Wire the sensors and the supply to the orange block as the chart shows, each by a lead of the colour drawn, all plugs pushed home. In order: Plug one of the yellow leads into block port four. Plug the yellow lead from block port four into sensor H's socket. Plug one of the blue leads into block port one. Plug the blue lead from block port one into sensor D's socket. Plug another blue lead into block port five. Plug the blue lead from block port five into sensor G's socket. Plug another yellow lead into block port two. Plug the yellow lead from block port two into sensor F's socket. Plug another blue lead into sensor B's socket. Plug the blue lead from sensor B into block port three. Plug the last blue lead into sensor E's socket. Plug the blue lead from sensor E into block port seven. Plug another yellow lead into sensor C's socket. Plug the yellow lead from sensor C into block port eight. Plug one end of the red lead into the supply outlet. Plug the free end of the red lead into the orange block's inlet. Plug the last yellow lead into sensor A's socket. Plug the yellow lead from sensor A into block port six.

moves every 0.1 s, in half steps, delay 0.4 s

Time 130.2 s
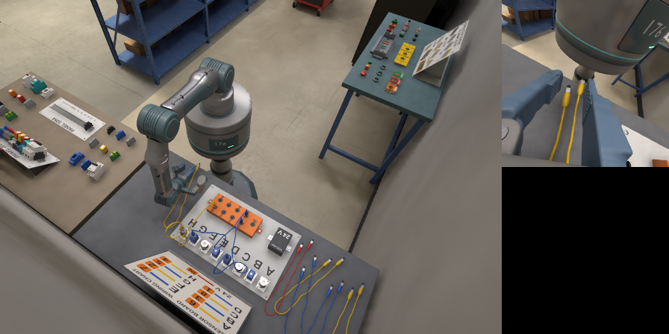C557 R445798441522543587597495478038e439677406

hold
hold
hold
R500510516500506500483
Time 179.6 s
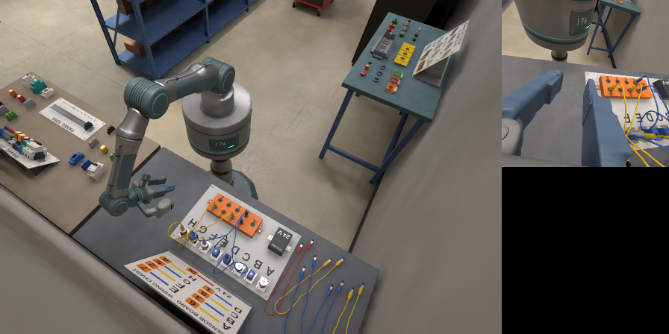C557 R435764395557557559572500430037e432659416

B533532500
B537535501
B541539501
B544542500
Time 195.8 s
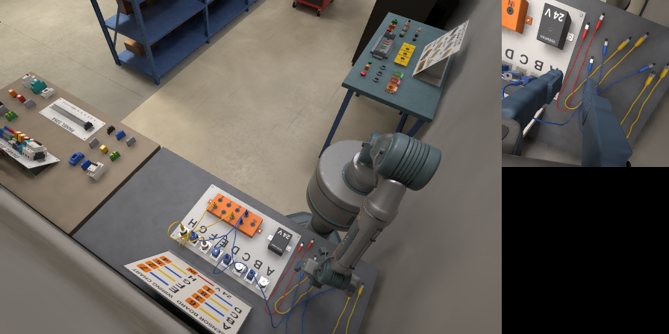C557 R571771313497597524589513457038e597627343

R551498501504498495500
R564500500507508489500
R562500500508522482500
R557504499510530478500
R555508501510530475500
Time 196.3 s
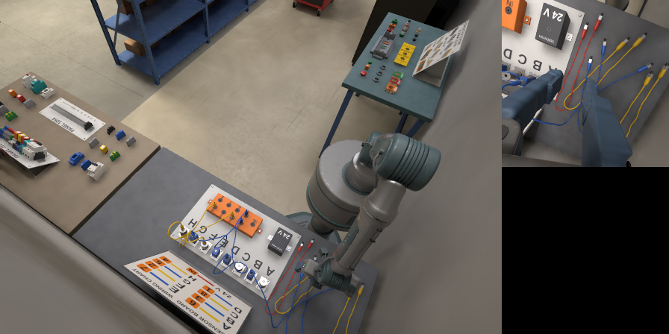C557 R574771313498597525590513457038e599627342

R553510500512528475500
R550512500511528474500
R547514498510528474500
R545518501509530474500
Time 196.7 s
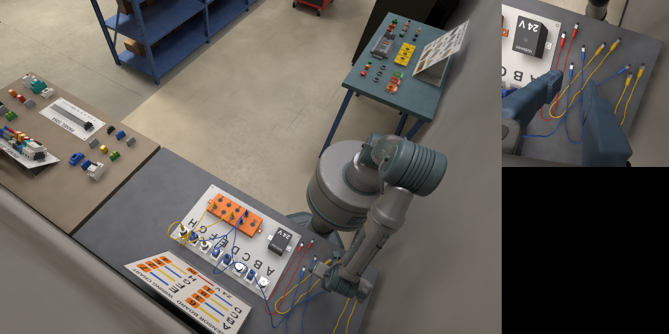C557 R587772313514594530583506445038e599631338

R541520501511528474500
R537522501512528475500
R534522500511528474500
R531524499510528474500
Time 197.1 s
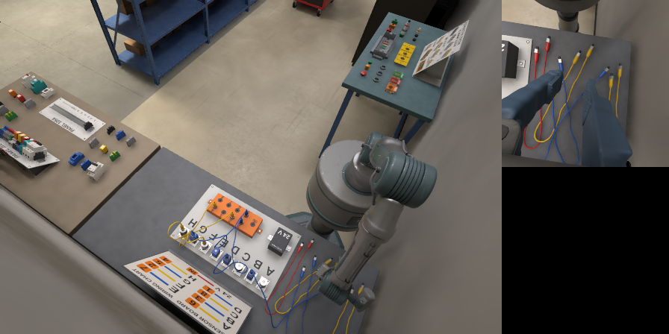C557 R597775312536588532571497430038e594637334

R528524501509528474500
R526524500509528476500
R523524500508528476500
R520526500510528475500
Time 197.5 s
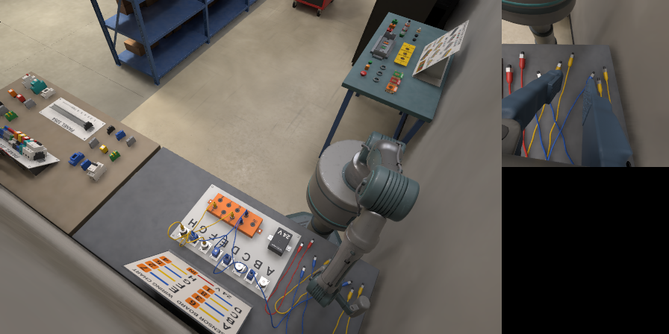C557 R604780311557577530555492417038e587647330

R517526500510528475500
R517526499509528475500
R515526497507530476500
R514528499508528477500
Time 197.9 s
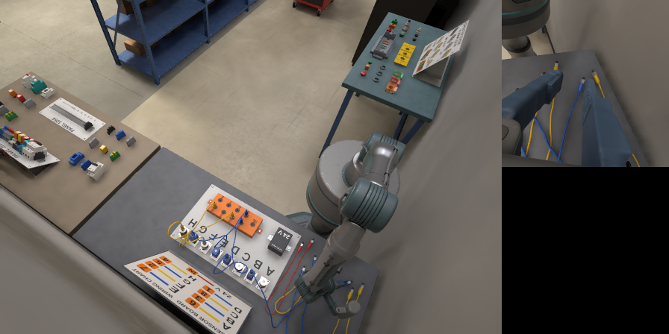C557 R609785311574563522536491407038e579658327

R513534500506518485500
R513538501504506491500
R510526502
hold
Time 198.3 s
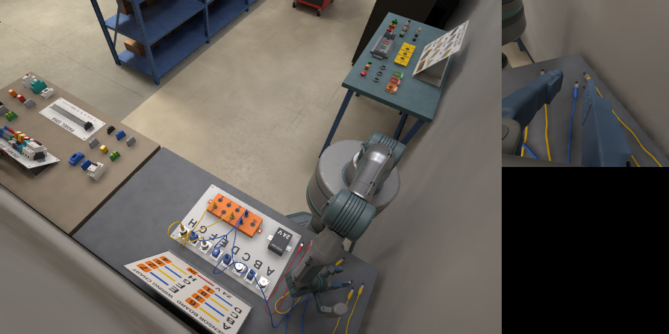C557 R612791310587548509514493401038e571671327

R501498503
hold
R504500502500502500487
R516510503
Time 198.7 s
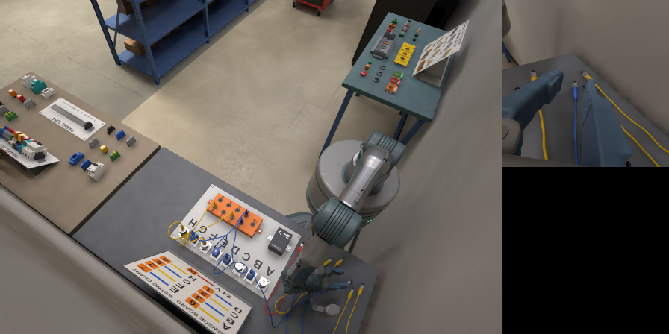C557 R614798309591542506509495401038e570679326

R531522504
R540528504497502501500
R537530505
R524528504
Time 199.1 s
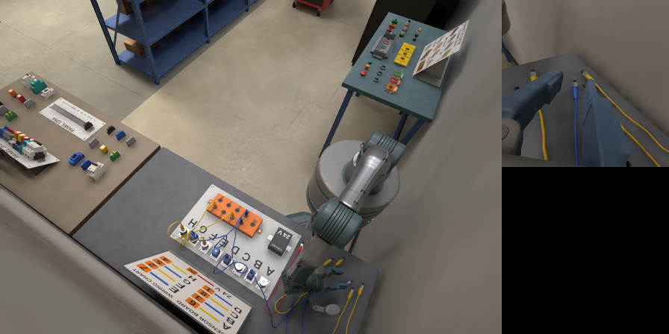C557 R614798309591542505508495400038e570679325

R510526502
R502520501
R499516502
R500510509
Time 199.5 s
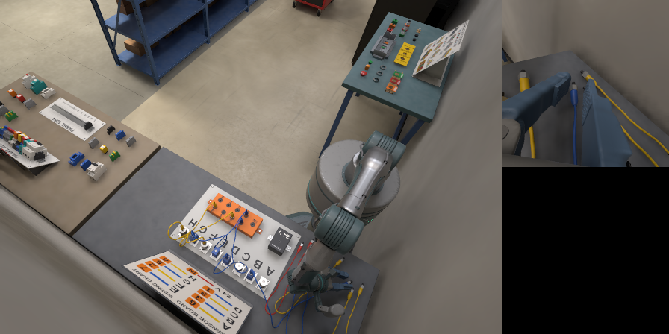C557 R621804310591542504508494400025e573684322

R500506513
hold
hold
hold
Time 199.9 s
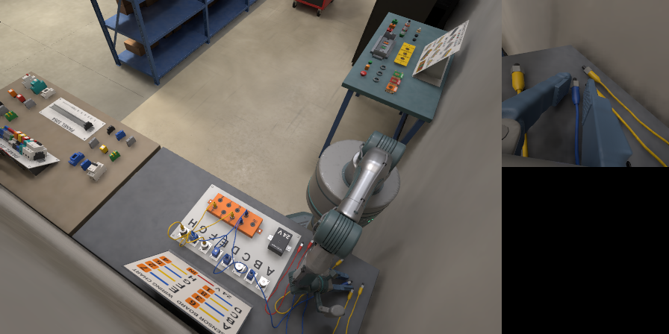C557 R621809310591542504507494400025e572688322

R501500503500500500476
hold
R501490503
R501478503
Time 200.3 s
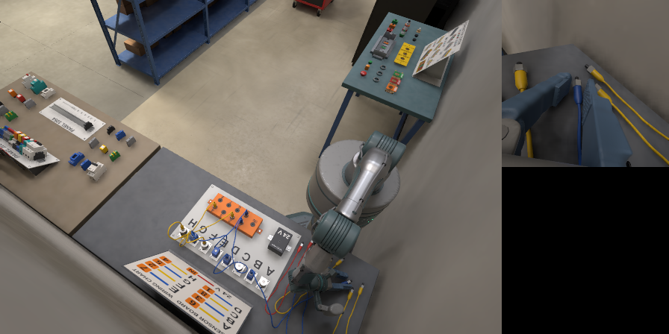C557 R621809311590542504507494400024e572688322

R501456503
R503446503
R501460503
hold
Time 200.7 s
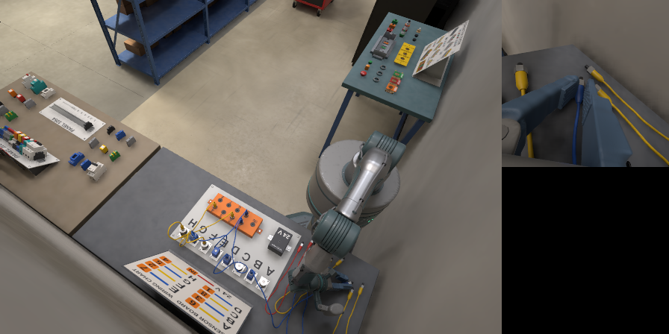C557 R621808311591542504507494400012e572687322

R501496503
hold
hold
hold
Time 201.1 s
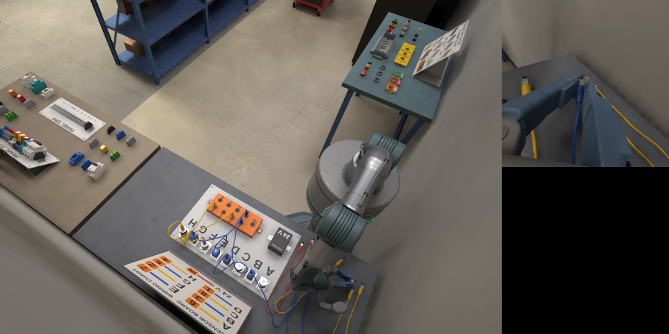C557 R621801311590543504507494400012e573680323

R492474507497504501500
R480450515492508503500
R466428521481508507500
R459418526472506510500
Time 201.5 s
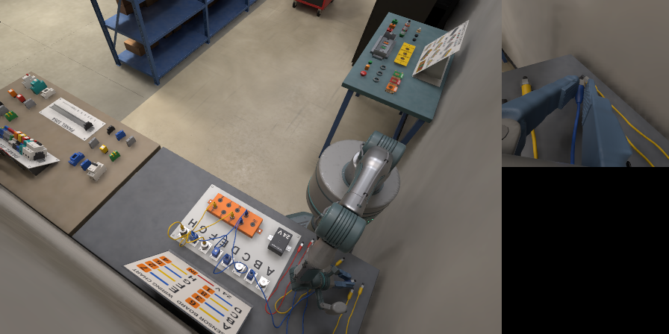C557 R621800311591542504507494400012e573680323

R452418528468506515500
R447424531469508515500
R440434533469510517500
R434444538470512518500
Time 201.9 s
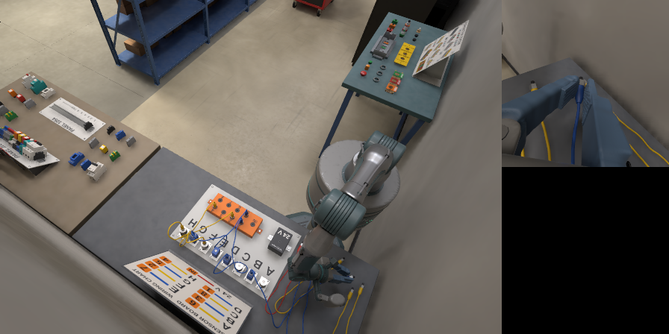C557 R615788315588546494502482402012e569664332

R429456542472514520500
R424464544474514522500
R420476547476514524500
R415486549477514526500
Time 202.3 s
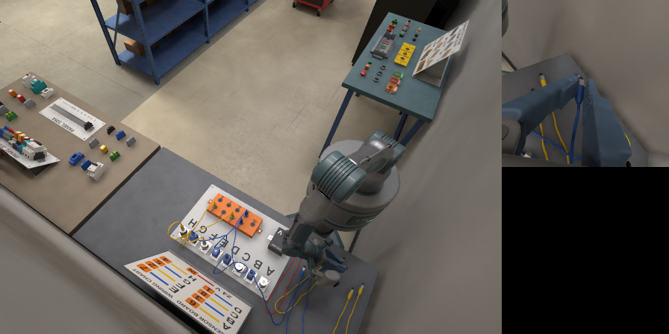C557 R603774321581554476498461408012e564647349

R412494552478512529500
R409498553482510532500
R411500553484508534500
R412500552485506534500
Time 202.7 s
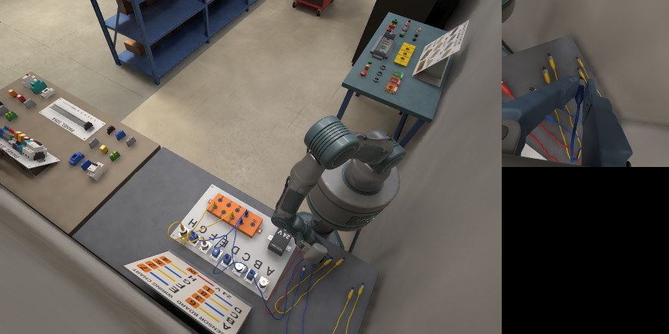C557 R586769330568560457497444417012e560638368

R411502553488504536500
R411500553490504537500
R411500552492500539500
R413500552493498539500
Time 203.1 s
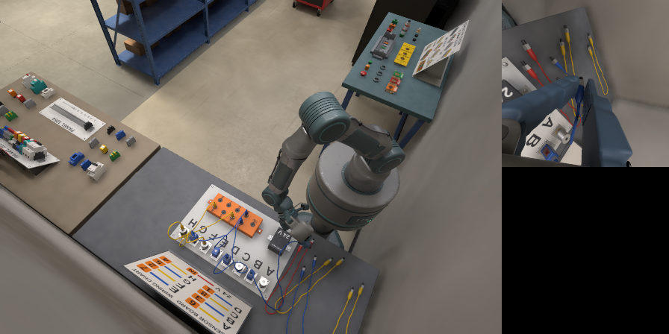C557 R567769341550567445506434425012e557634383

R415500551496496538500
R414500553499496538500
R417500552500494539500
R416500552503492538500
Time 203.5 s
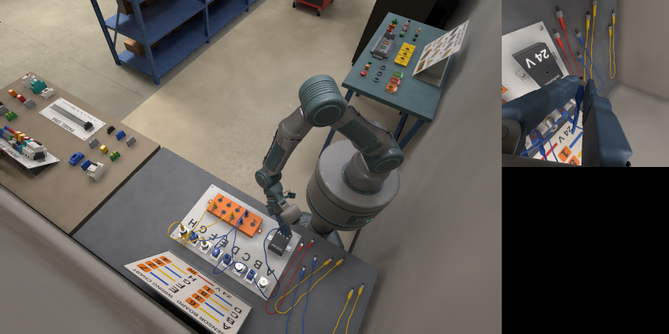C557 R549770351531573440524432430012e557632395

R416498551504492537500
R417498551505490538500
R418500551507490538500
R418500551508488536500
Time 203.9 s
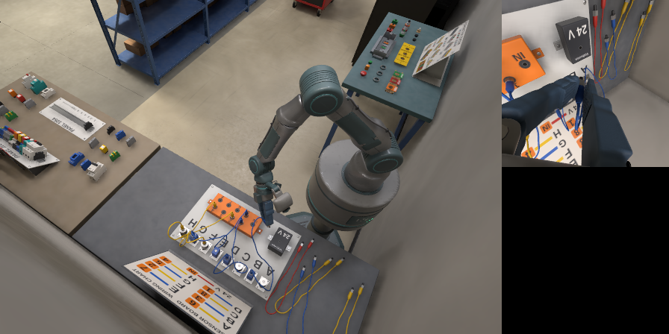C557 R531770362514579440544441432012e557631402

R417502552511488534500
R418508553513486534500
R422526550514484532500
R425548547514482528500
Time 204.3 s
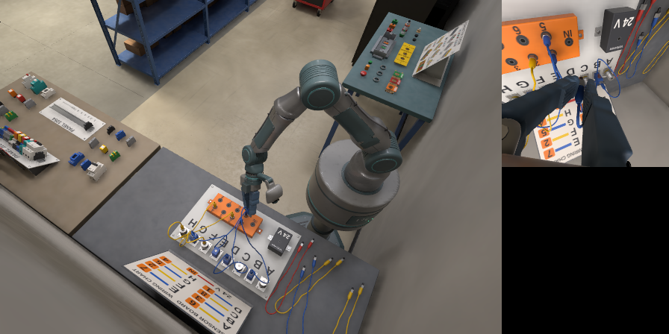C557 R513770373497583444563457435012e556631408

R441574536513480523500
R459590526513478518500
R478582517510486510500
R488560511506494505500
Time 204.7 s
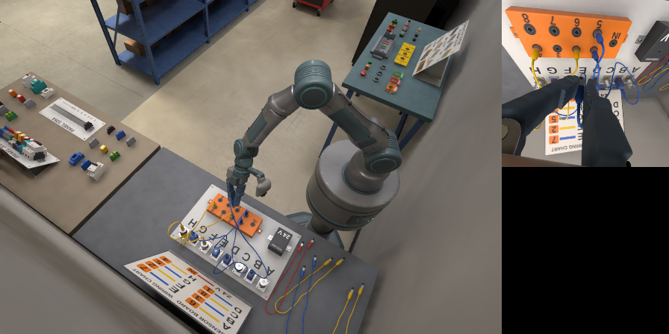C557 R496776383485585450578478441012e551637412

R498530504
hold
hold
R503498498
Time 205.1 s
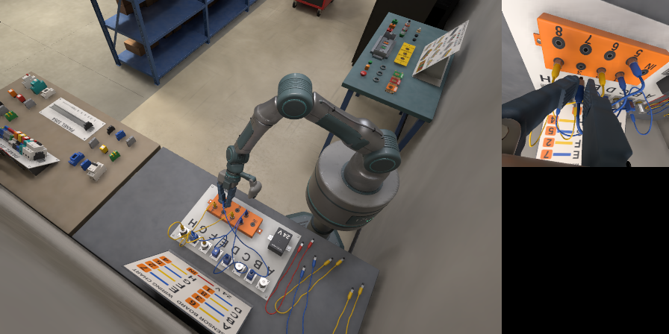C557 R490792388484587454585489449012e543650414

hold
hold
R503498498
R504498495
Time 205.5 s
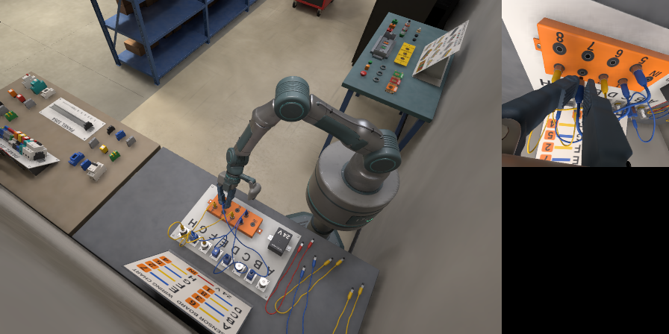C557 R489794388483587454585489449012e542651414

hold
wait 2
R501508494
R500518493502500503500
R500520493
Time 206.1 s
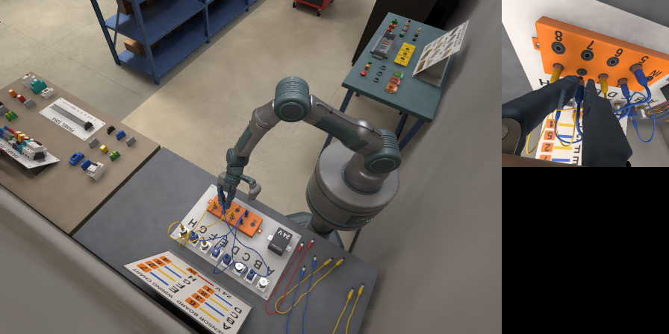C557 R490794387483587454585489449012e542651413

R502514496
R504508500
R504506500
R502504499
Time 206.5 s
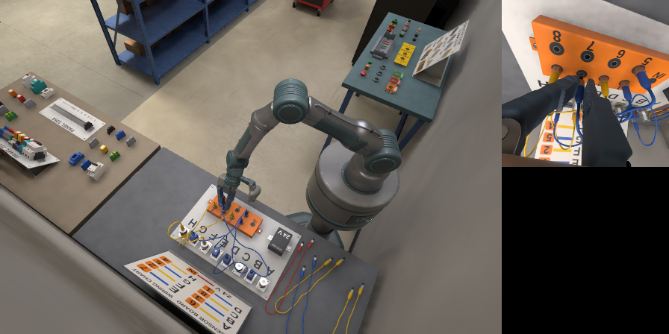C557 R489797386482587455585491449012e541654412

R502506499
hold
hold
hold
